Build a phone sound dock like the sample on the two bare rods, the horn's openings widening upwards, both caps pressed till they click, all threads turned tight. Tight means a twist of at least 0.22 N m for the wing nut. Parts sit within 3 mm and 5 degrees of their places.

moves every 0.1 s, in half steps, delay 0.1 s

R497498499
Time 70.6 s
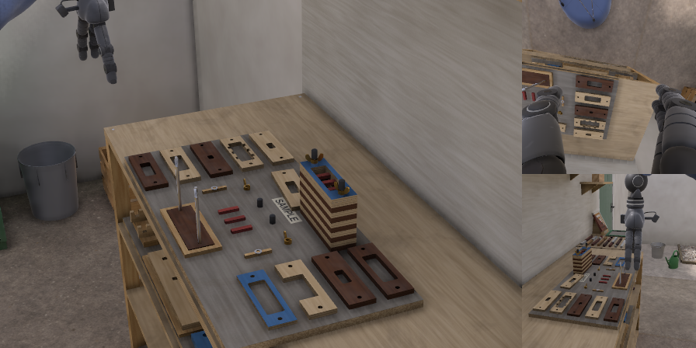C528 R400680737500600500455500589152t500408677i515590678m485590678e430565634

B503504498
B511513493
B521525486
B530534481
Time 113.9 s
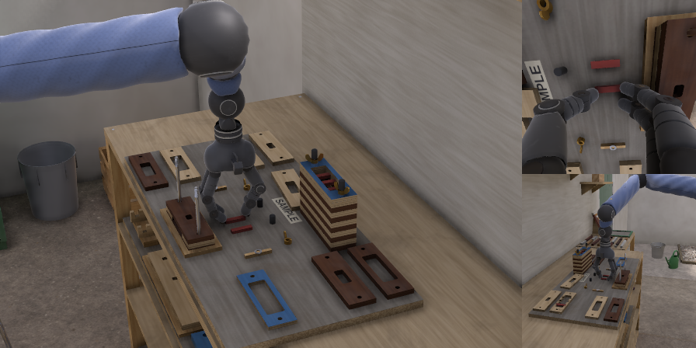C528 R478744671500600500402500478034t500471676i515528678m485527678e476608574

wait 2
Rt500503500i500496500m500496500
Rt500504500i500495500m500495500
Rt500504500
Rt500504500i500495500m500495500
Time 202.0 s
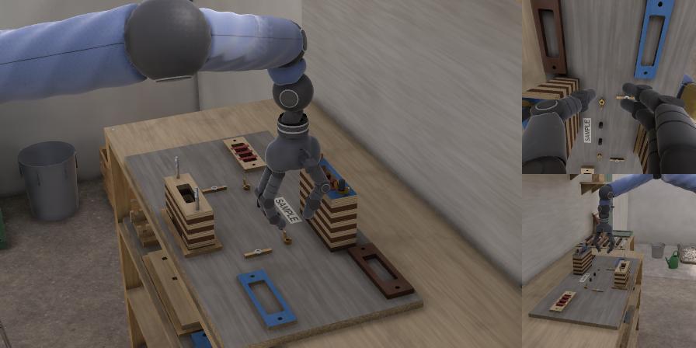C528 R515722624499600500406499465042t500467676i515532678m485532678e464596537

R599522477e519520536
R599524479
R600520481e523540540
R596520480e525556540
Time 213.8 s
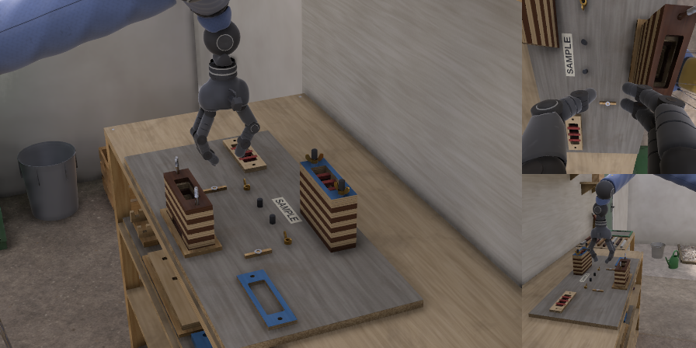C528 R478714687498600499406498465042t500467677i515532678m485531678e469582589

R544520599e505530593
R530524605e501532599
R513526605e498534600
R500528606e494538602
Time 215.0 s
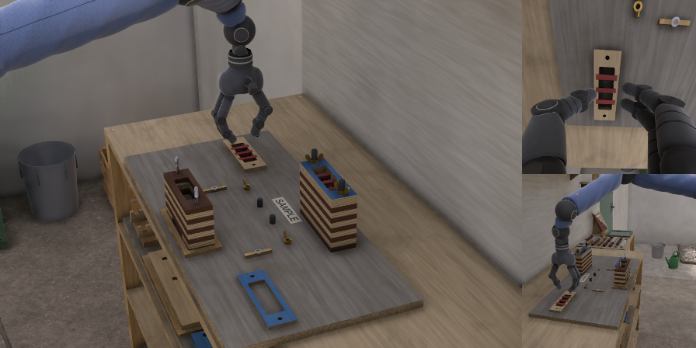C528 R482733749499600499406499466042t500467677i515532678m485531678e460603649

R499518507
R498506501
hold
hold
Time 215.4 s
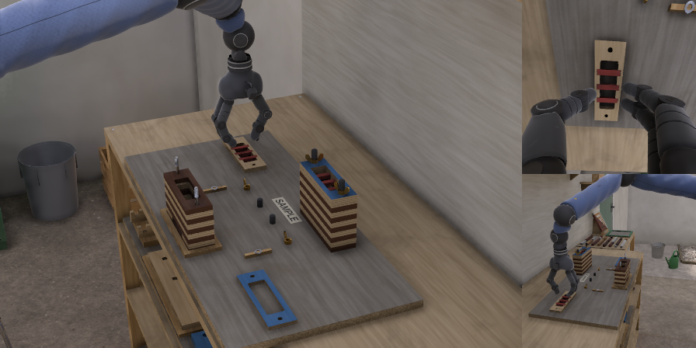C528 R482735750500600500406500466042t500467677i515532678m485531678e460604650

R496510502
R496524502499500498500
R496530500
R497526499
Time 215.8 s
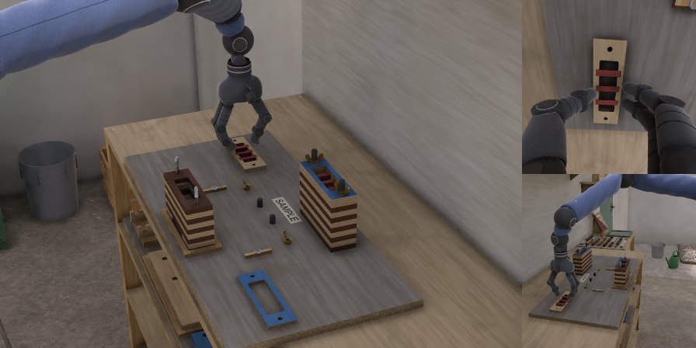C528 R482740750500600500406500466042t500467677i515532678m485531678e460607651

R498518501
R496512502
R496506502
hold
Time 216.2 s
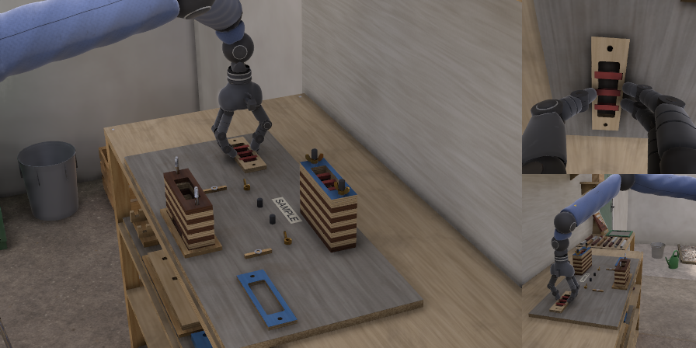C528 R482743750500600500406500466041t500467677i515532678m485531678e460609651

hold
Rt500504500i500496500m500496500
Rt500505500i500495500
Rm500496500
Rt500505500i500495500m500495500
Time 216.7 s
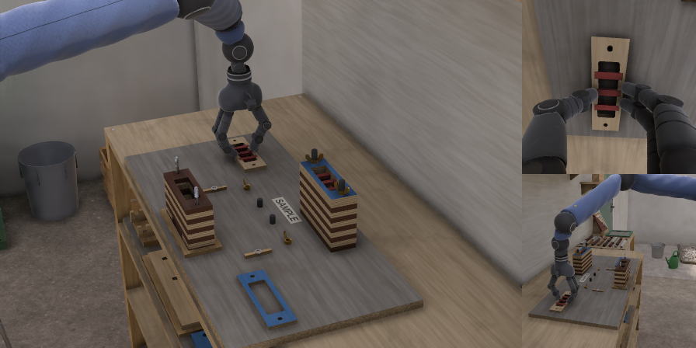C528 R482743750501600500406500466035t500471677i515529678m485529678e460609651

Rt500500501i500495500
Rt500500499i500495500m500495500
Ri500495500m500499500
Ri500494500
Rt500505499i500496499m500496499
Rt500515495i500488496m500489496
Rt500525491i500481493m500481493
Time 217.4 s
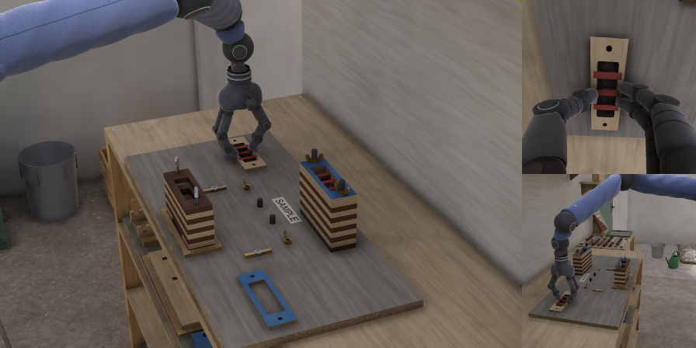C528 R482743750500600500406500466033t500470676i515526678m485526678e460609652

Rt500528489i500478492m500478492
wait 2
R497478497
R495456487
R489444457
R481448426
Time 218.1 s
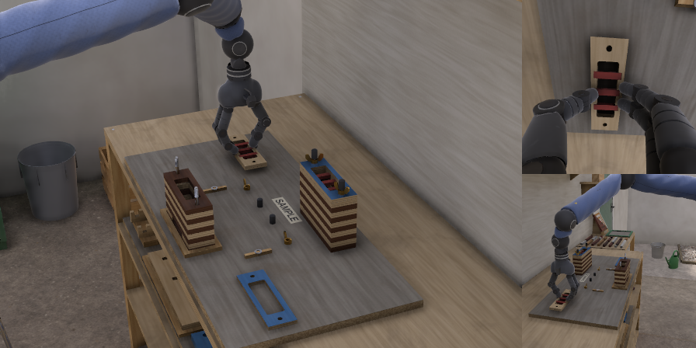C528 R481737748501600500406500466033t500470676i515526678m485526678e462604646

R477454406e528458411
R475456402e524458410
R475460402e521464409
R476460404e517466409
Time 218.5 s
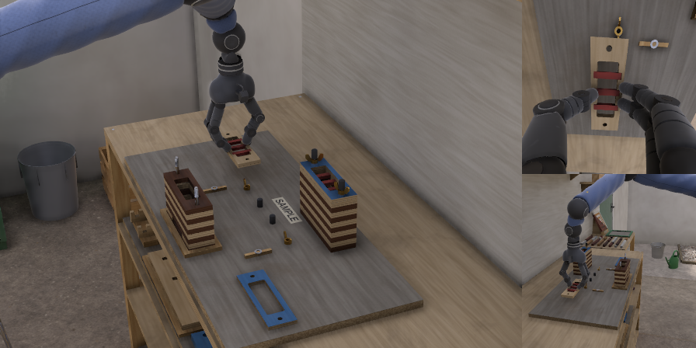C528 R477728728501600500406501466033t500470676i515526678m485526678e467594626

R474460405e513468410
R474458405e510468407
R476458404e507470406
R476458404e503470406
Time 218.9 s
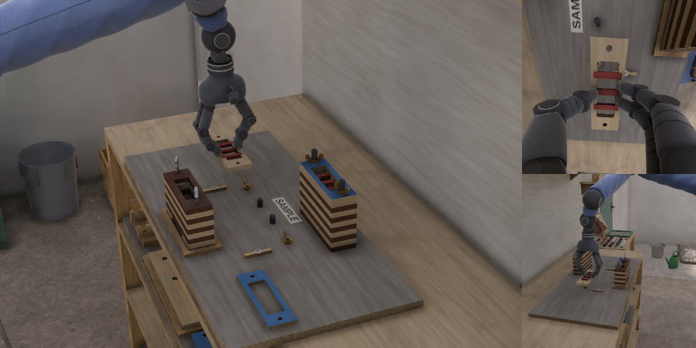C528 R472720708501600501406501466033t500470676i515526678m485526678e469586605

R476460404e500472405
R474460405e496474406
R474460405e492474402
R476460404e489476403
